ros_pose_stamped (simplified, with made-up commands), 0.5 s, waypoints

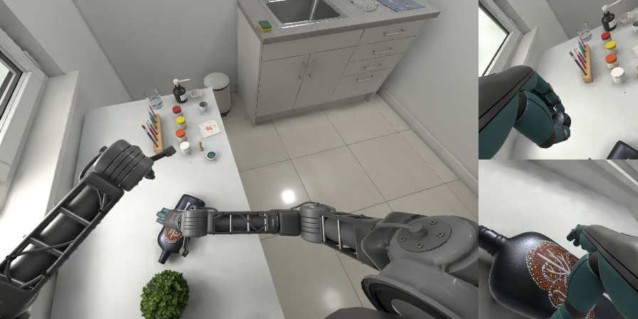R 487 13 40, 1 0 -100, 90 43 0, 96, tips 15 -36 106, 21 130 107, 4 130 109, -13 131 105. L 584 -28 312, 0 0 -100, -100 2 0, 21, tips 15 -29 124, 20 -65 125, 4 -66 125, -12 -60 122. Base. Camera 210 -46 815, 38 -35 -85, -67 -74 0
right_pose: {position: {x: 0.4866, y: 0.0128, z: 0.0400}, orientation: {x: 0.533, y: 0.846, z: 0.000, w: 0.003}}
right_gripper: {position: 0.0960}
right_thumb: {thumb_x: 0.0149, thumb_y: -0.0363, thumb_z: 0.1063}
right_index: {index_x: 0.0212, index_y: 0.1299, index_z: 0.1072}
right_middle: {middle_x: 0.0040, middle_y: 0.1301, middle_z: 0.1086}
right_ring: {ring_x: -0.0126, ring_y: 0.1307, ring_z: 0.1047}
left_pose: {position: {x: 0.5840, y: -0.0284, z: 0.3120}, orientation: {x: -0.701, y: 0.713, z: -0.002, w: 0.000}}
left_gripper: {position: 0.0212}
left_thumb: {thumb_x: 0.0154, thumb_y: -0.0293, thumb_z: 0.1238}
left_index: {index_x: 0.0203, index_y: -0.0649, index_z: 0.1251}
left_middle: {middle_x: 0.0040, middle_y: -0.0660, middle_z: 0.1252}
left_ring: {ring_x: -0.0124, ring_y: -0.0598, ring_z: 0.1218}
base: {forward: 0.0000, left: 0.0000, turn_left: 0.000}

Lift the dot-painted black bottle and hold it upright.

right_pose: {position: {x: 0.4852, y: 0.0113, z: 0.0279}, orientation: {x: 0.529, y: 0.848, z: 0.000, w: 0.003}}
right_thumb: {thumb_x: 0.0144, thumb_y: -0.0364, thumb_z: 0.1065}
right_index: {index_x: 0.0211, index_y: 0.1301, index_z: 0.1071}
right_middle: {middle_x: 0.0038, middle_y: 0.1293, middle_z: 0.1094}
right_ring: {ring_x: -0.0126, ring_y: 0.1304, ring_z: 0.1053}
left_gripper: {position: 0.0061}
left_thumb: {thumb_x: 0.0164, thumb_y: -0.0543, thumb_z: 0.1148}
left_index: {index_x: 0.0198, index_y: -0.0474, index_z: 0.1192}
left_middle: {middle_x: 0.0039, middle_y: -0.0561, middle_z: 0.1220}
left_ring: {ring_x: -0.0124, ring_y: -0.0597, ring_z: 0.1218}
base: {forward: -0.0001, left: -0.0002, turn_left: 0.000}
